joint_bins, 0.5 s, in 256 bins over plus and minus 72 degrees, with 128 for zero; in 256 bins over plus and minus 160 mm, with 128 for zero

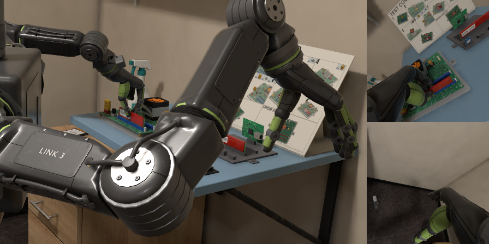R joints 91 43 -50 94 -115 104 -141, 537 -241 994, 0 0 -100, 100 0 0, 96, tips 15 -12 123, 21 106 124, 4 106 125, -13 107 122, -28 104 102. L joints 76 119 -72 134 67 -62 55, 304 486 832, 6 1 -100, -86 -51 -5, 2, tips 16 -37 124, 24 -54 125, 7 -54 125, -10 -43 56, -22 -42 51. Torso joints 226. Base. Camera 232 -997 1253, 14 95 -28, 99 -13 7

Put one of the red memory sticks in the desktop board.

128 128 128 128 128 128 128 255 128 128 128 128 128 128 128 128 128 128 128 128 128 128 128 127 128 123 128 123 132 130 0 130 121 124 127 131 126 128 131 126 128 128 128 128 128 128 128 128 128 128
